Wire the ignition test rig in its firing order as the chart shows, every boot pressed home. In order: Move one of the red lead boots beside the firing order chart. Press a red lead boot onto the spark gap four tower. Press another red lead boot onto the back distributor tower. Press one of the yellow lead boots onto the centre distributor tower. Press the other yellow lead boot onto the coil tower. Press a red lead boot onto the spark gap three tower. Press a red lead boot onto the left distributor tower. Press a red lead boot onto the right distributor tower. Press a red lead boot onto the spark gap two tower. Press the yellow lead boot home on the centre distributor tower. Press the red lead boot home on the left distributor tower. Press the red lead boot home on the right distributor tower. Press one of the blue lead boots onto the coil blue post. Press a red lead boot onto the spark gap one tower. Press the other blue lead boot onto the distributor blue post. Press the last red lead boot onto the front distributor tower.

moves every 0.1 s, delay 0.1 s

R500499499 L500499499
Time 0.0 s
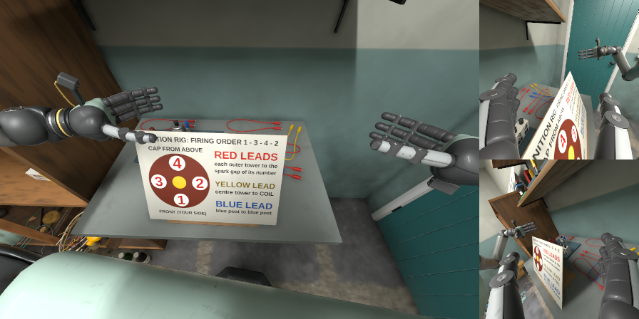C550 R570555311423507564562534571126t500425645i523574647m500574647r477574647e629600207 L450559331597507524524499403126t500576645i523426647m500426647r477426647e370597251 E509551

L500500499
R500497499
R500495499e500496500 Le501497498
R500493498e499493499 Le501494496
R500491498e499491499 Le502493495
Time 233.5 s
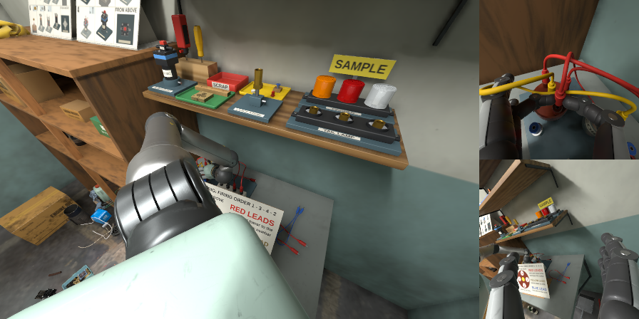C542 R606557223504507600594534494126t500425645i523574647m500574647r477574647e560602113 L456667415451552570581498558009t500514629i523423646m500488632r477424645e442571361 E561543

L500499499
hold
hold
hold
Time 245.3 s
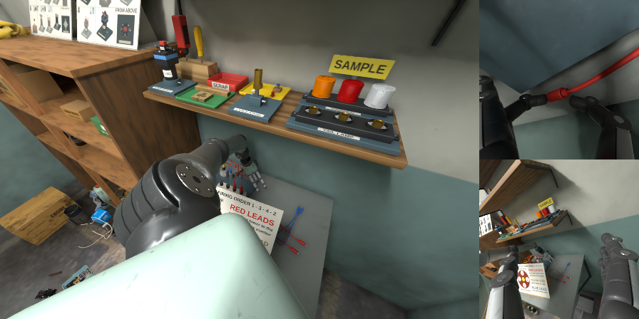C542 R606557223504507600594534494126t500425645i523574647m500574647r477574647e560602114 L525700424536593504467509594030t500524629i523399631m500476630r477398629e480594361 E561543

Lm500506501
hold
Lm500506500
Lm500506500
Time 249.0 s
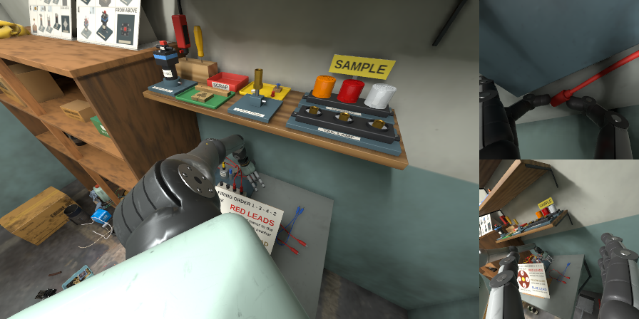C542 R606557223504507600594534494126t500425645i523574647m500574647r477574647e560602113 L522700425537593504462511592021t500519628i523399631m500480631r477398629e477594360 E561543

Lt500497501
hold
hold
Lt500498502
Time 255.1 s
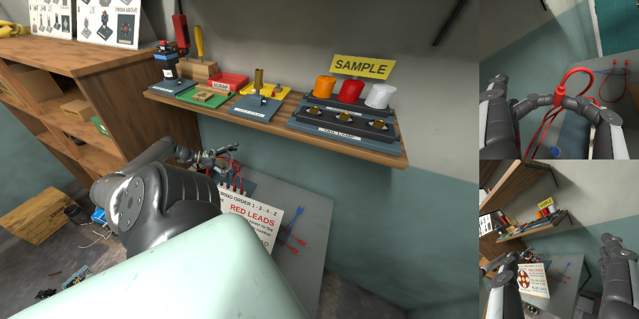C542 R606557224504507600594534494126t500425645i523574647m500574647r477574647e560602113 L491642395597524502491543410009t500512628i523415642m500485631r477424645e412598322 E561543

L486531490476494503500
L491533492477494504500
L497532495480494504500t500493495i500503501m500514491
L501529497483494504500t500491494m500517489
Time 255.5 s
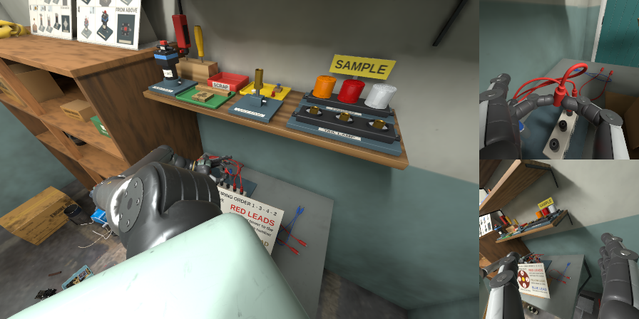C542 R606557224504507600594534494126t500425645i523574647m500574647r477574647e560602113 L486656391596529501498509400009t500512628i523419644m500485631r477423645e415601323 E561543

L502524499486495504500t500489493i500502501m500519487
L502519500490496503500t500491495i500503501m500517490
L502513500493497502500t500492495m500516490r500501500
L502508500496498502500t500494496m500513492
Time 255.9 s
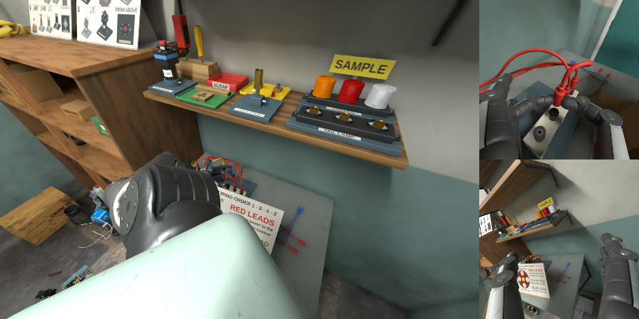C542 R606557224504507600594534494126t500425645i523574647m500574647r477574647e560602113 L487666391594533502505490401008t500512628i523422645m500485631r477423645e419603324 E561543

L500503500
Lr500499500
L500499499500499500500i500499500
hold
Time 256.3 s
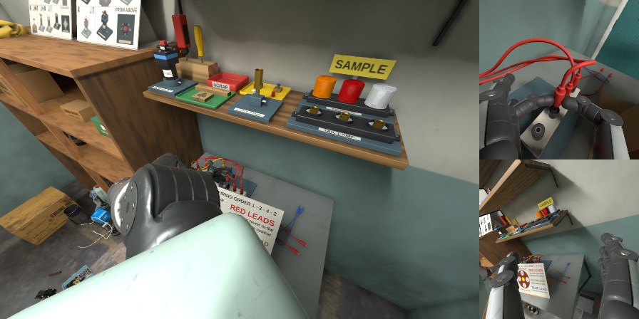C542 R606557224504507600594534494126t500425645i523574647m500574647r477574647e560602113 L487668391594534502507488401009t500512628i523423645m500485631r477423645e419604324 E561543

L500499499500500500500
hold
hold
hold
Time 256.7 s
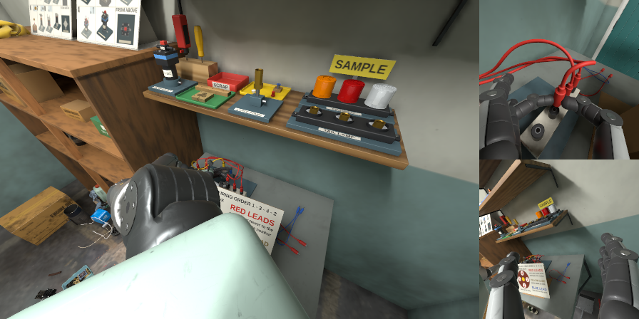C542 R606557224504507600594534494126t500425645i523574647m500574647r477574647e560602113 L487668391594534503507488401009t500512628i523422645m500486631r477423645e419604324 E561543

L499505499500500498500
L498510499501500497500
L499508499501500498500
L500504499
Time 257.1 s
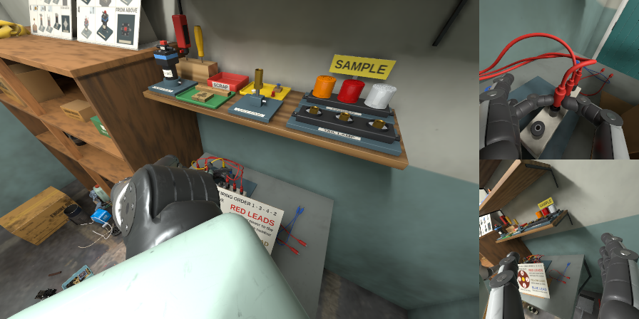C542 R606557224504507600594534494126t500425645i523574647m500574647r477574647e560602113 L487671391595532503507488401009t500512628i523422645m500486631r477423645e421604326 E561543

L501503499
L501503499
L500503499
L499504499t500491495m500515491
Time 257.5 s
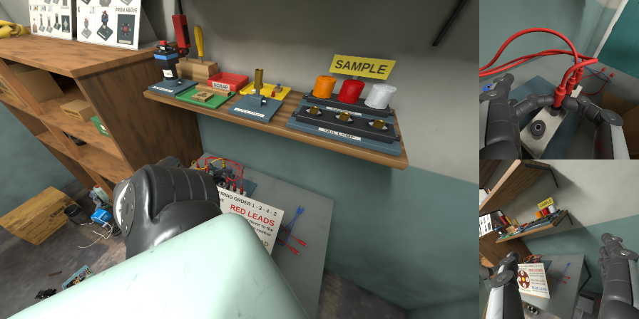C542 R606557224504507600594534494126t500425645i523574647m500574647r477574647e560602114 L487672392595531503507488401009t500512628i523422645m500486631r477423645e422605327 E561543

L499505499t500490494m500518489
L499505499t500488493m500520487
Lt500487492m500522485
Lt500485491m500525483
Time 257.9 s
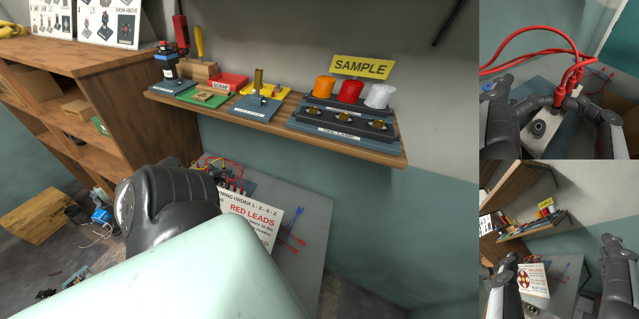C542 R606557224504507600594534494126t500425645i523574647m500574647r477574647e560602114 L487673392595531503507488401008t500512628i523422645m500486631r477423645e422604328 E561543

Lt500485490m500526482
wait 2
L500504498500500502500
L500505498500500503500
L499508499500500503500
L499511499500500503500
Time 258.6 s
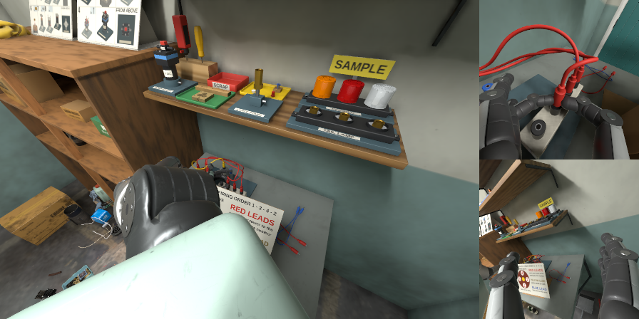C542 R606557224504507600594534494126t500425645i523574647m500574647r477574647e560602114 L487673392594533503507489401008t500512628i523422645m500486631r477423645e422605328 E561543

L499513498
L499513498
L499513499
hold
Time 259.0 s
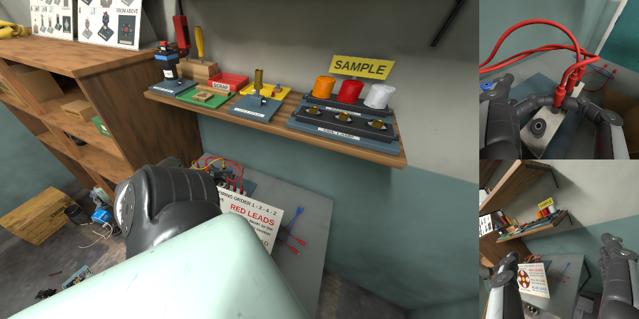C542 R606557224504507600594534494126t500425645i523574647m500574647r477574647e560602115 L487674393594534503507490401008t500512627i523422645m500486631r477423645e423605329 E561543

hold
hold
L498507499
L498502499498500500500
L499500499
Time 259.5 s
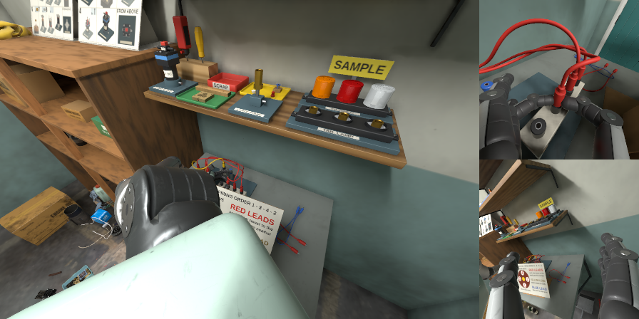C542 R606557224504507600594534494126t500425645i523574647m500574647r477574647e560602114 L487674392594535503507490401008t500512627i523422645m500486631r477423645e422605328 E561543

L499500499499500499500
hold
hold
hold
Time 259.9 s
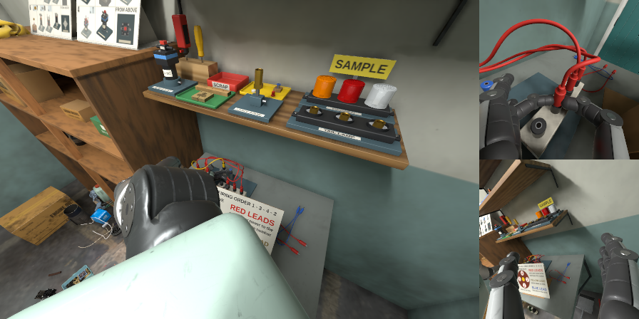C542 R606557224504507600594534494126t500425645i523574647m500574647r477574647e560602113 L487674392594534503507489401008t500512628i523422645m500486631r477423645e422605327 E561543

Lt500488493i500501500m500522485r500501500
Lt500490494i500502501m500518488r500502501
L499498499t500489493i500501500m500520486r500501500
Lt500487492m500523484
Lt500486491i500499499m500525482r500499499
L499498499m500524482r500499500
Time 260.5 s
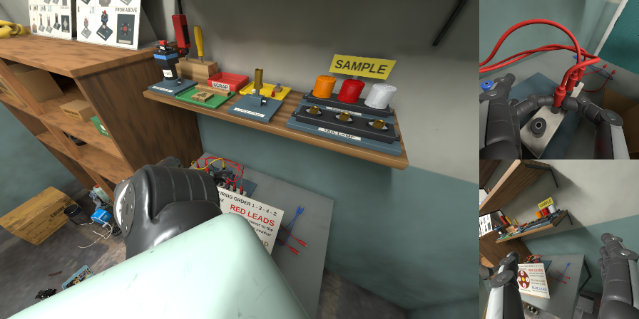C542 R606557224504507600594534494126t500425645i523574647m500574647r477574647e560602113 L487674391594534503507489401008t500512628i523424645m500486631r477424645e422605327 E561543

Lm500525482r500499500
Lt500485490m500526480
L499499499
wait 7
Lt500486491m500525482
Lt500493496m500513493
Lt500501500m500501500
Lm500499500
L500499498t500501500
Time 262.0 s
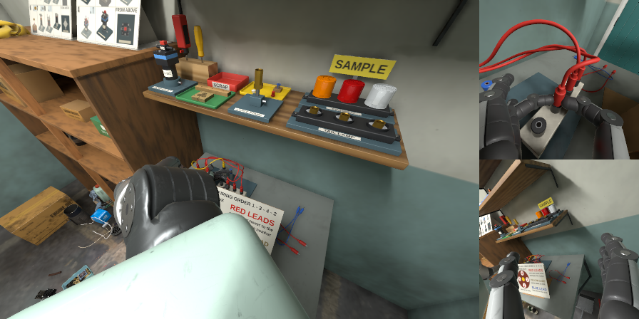C542 R606557224504507600594534494126t500425645i523574647m500574647r477574647e560602113 L487674391594534503507489401010t500513628i523423645m500485632r477423645e422605327 E561543

Lt500501500m500499500
L500499499t500502500i500498499r500498499
Lt500506500m500496499
Lt500506500
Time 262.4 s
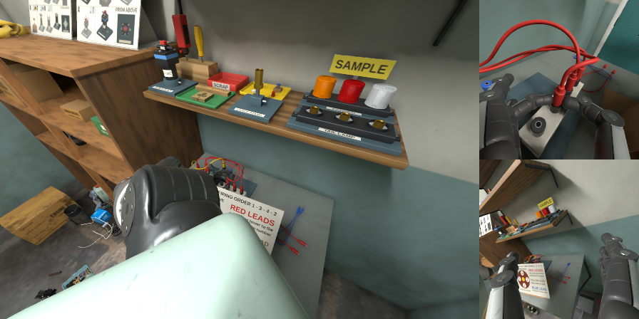C542 R606557224504507600594534494126t500425645i523574647m500574647r477574647e560602113 L487674391594534503507489401014t500515628i523422644m500483632r477422645e422605327 E561543

Lt500504500
Li500490495m500500499r500488494
Lt500501501i500487493m500501500r500486492
Li500483490m500502500r500484490
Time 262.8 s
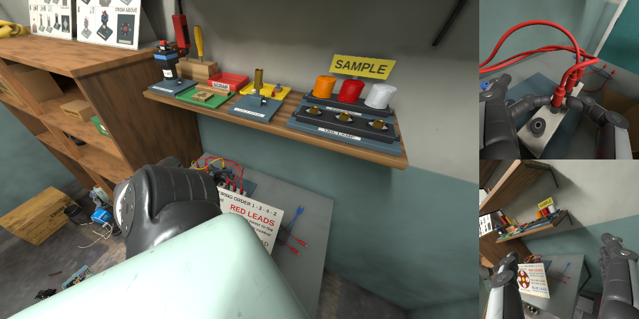C542 R606557224504507600594534494126t500425645i523574647m500574647r477574647e560602113 L487674391594534503507489401020t500519628i523414641m500481631r477413641e422605327 E561543

Lt500501501i500488492r500488491
Li500490493r500489492
L499495499501500501500i500493494
L496489498502502502500i500495496
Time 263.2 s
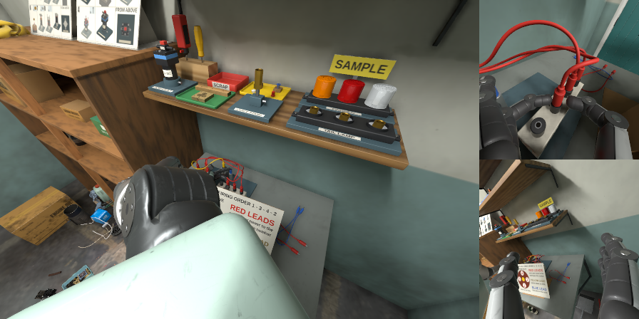C542 R606557224504507600594534494126t500425645i523574647m500574647r477574647e560602113 L487673391594535503507489401020t500519629i523400632m500482631r477399630e421605326 E561543

L493481496504504504500r500499499
L491472495507506506500
L488465494509506508500
L486460495510506510500r500499499
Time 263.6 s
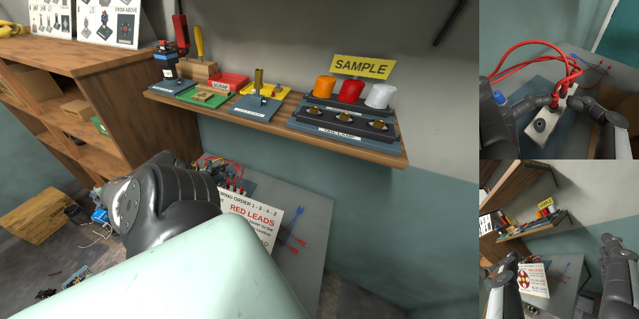C542 R606557224504507600594534494126t500425645i523574647m500574647r477574647e560602113 L483663390590543500500499400020t500519629i523398629m500482631r477398630e413599321 E561543

L482461499510504511500
L477465505510502512500
L470475510508497512500
L462486515507492511500
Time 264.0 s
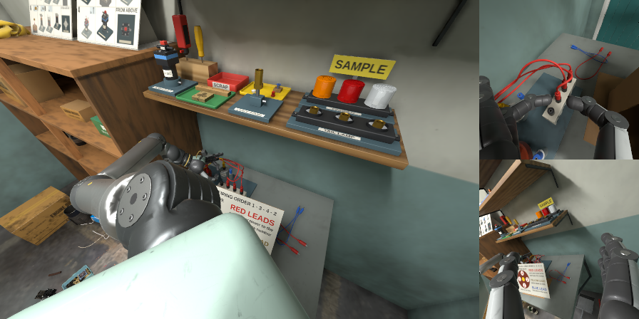C542 R606557224504507600594534494126t500425645i523574647m500574647r477574647e560602114 L473649392581558505498513401020t500519629i523398629m500482631r477397629e405591316 E561543

L458497516505489510500t500502500m500498500
L457505515504487509500
L458513514503486509500e497505485
L460519511502486509500e501512487
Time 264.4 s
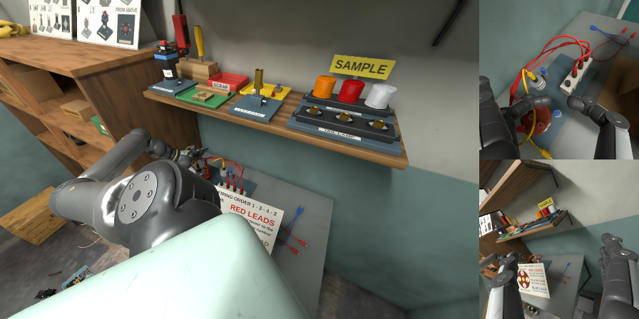C542 R606557224504507600594534494126t500425645i523574647m500574647r477574647e560602114 L454651399569568523514519403023t500521629i523398629m500480631r477397629e402589309 E561543

L464523509500488510500e501508492
L465527508499490511500e501504496
L468531506498492513500e505509502
L472535504496494515500e507508507
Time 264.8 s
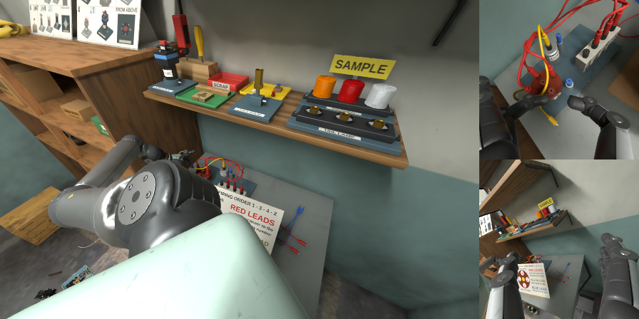C542 R606557224504507600594534494126t500425645i523574647m500574647r477574647e560602114 L439663403553578532525521406023t500521629i523398629m500480631r477397629e403593308 E561543

L477537503495498516500e509506515
L480537504493501518500e511503524
L483535505492503518500
L484530507492503516500
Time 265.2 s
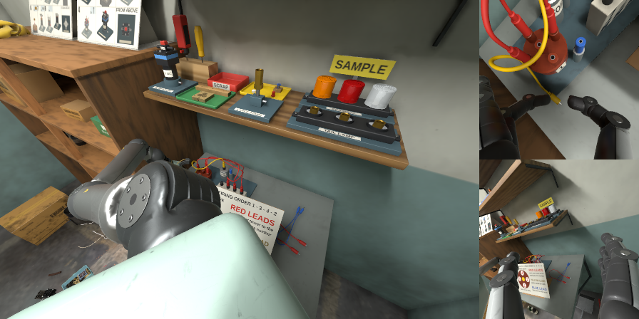C542 R606557224504507600594534494126t500425645i523574647m500574647r477574647e560602113 L429679405532592523520518404023t500521629i523398629m500480631r477397629e408594317 E561543

L486523507494502513500
L489516505496502510500
L493508502497501506500
L497502500
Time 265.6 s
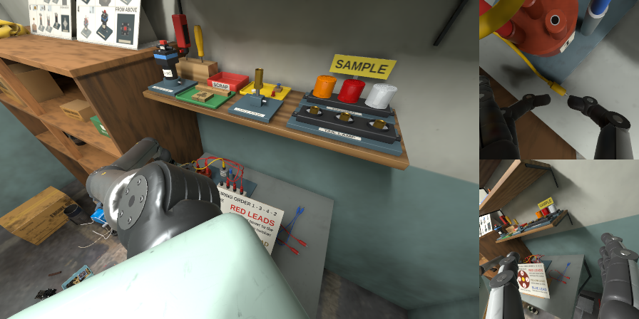C542 R606557223504507600594534494126t500425645i523574647m500574647r477574647e560602113 L424687407519597516515513402023t500521629i523398629m500480631r477397629e412592327 E561543

hold
hold
hold
hold
hold
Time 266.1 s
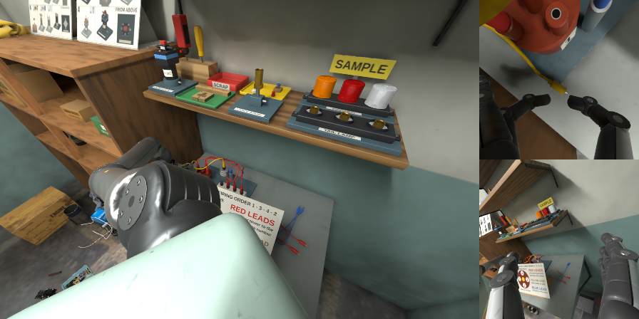C542 R606557224504507600594534494126t500425645i523574647m500574647r477574647e560602113 L424687407519597515515513402023t500521629i523398629m500480631r477397629e412592327 E561543

L501499500
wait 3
Lt500503503m500497503
Lt500515513m500485512
Lt500534518m500465517
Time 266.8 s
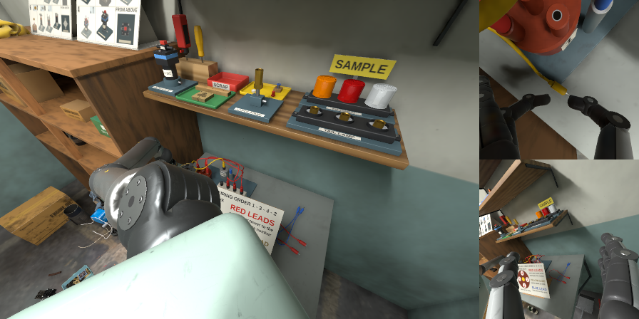C542 R606557224504507600594534494126t500425645i523574647m500574647r477574647e560602113 L424687407519597515515513402031t500525632i523398629m500476635r477397629e412592327 E561543

Lt500546514m500455513
Lt500539506m500461504
Lt500527499m500476499
Lm500490498
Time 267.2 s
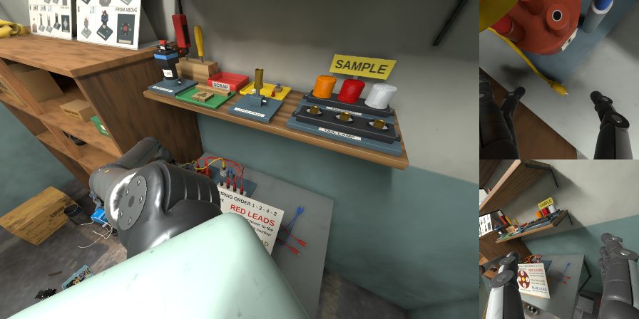C542 R606557224504507600594534494126t500425645i523574647m500574647r477574647e560602113 L424687407519597515515513402123t500570647i523398629m500429647r477397629e412592327 E561543

Lt500506498
Lt500502499
Lt500497499m500503500
L499500498500499499500t500494500m500507500
